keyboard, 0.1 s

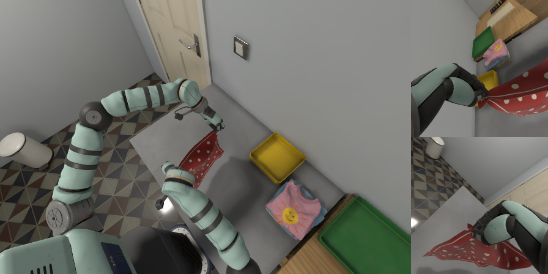R -189 673 206, 0 100 1, -54 -1 84, 0, tips 12 37 103, 15 48 105, 4 46 104. L -34 672 392, 5 100 -3, -89 6 45, 0, tips 12 -43 101, 18 -40 103, 3 -44 104. Base. Camera 983, -10 88 47, 99 11 0

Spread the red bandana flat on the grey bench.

R> a4 f1 w3 L> a3 w5
